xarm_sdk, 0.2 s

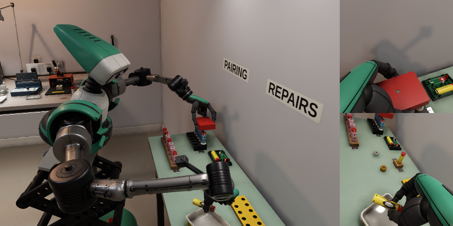R 505 -434 875, -20 16 -97, 59 81 1, 5, tips 16 33 124, 16 60 125, 7 45 63, -10 43 56, -22 42 51. L 576 60 909, 8 -53 -85, -99 -14 -1, 66, tips 15 -7 125, 23 -88 125, 6 -88 125, -10 -43 56, -22 -42 51. Base. Camera 368 -998 1402, 5 92 -39, 100 -5 -1
right.set_servo_cartesian([504.7, -433.7, 874.7, 179.4, -14.7, 144.1])
right.set_gripper_position(41)
right.move_thumb(15.5, 32.8, 123.7)
right.move_index(16.5, 59.8, 125.2)
right.move_middle(6.8, 45.2, 62.7)
right.move_ring(-9.8, 43.1, 55.6)
right.move_little(-22.0, 41.7, 51.0)
left.set_servo_cartesian([576.3, 59.8, 909.2, -179.2, -32.3, -82.5])
left.set_gripper_position(583)
left.move_thumb(14.7, -7.1, 124.5)
left.move_index(23.5, -87.8, 125.5)
left.move_middle(6.3, -88.1, 125.3)
left.move_ring(-9.9, -43.1, 55.7)
left.move_little(-21.8, -41.9, 50.6)
base.move(0.0, 0.0, 0.0)

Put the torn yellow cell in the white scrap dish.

right.set_servo_cartesian([500.5, -445.4, 872.1, 180.1, -13.7, 146.3])
right.set_gripper_position(0)
right.move_thumb(18.0, 51.4, 117.0)
right.move_index(18.6, 41.9, 118.2)
right.move_middle(6.8, 45.2, 62.6)
right.move_ring(-9.9, 43.3, 55.4)
right.move_little(-21.5, 40.9, 51.2)
left.set_servo_cartesian([576.3, 60.1, 909.2, -179.3, -32.3, -82.5])
left.set_gripper_position(451)
left.move_thumb(15.5, -26.1, 123.5)
left.move_index(22.8, -77.8, 125.5)
left.move_middle(6.5, -79.4, 124.4)
left.move_ring(-10.0, -43.3, 55.5)
left.move_little(-21.4, -42.0, 50.5)
base.move(0.2, -0.1, 0.0)
